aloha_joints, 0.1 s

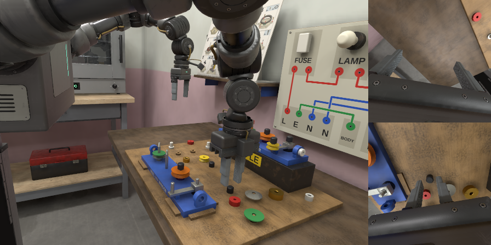R joints 108 30 -125 101 -62 11 -121, 536 -256 49, 1 0 -100, 98 18 1, 28. L joints 124 28 -127 99 -66 27 117, 546 261 175, 0 0 -100, -64 -77 0, 110. Torso joints 718. Camera 271 -692 316, 29 92 -26, 96 -29 5
[2.170, 0.485, -2.221, 1.726, -1.150, 0.468, 2.039, 1.00, 1.893, 0.516, -2.184, 1.762, -1.074, 0.189, -2.114, 0.26, 0.718]

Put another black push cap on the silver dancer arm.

[2.170, 0.485, -2.221, 1.724, -1.150, 0.468, 2.039, 1.00, 1.880, 0.516, -2.186, 1.756, -1.067, 0.179, -2.118, 0.26, 0.718]
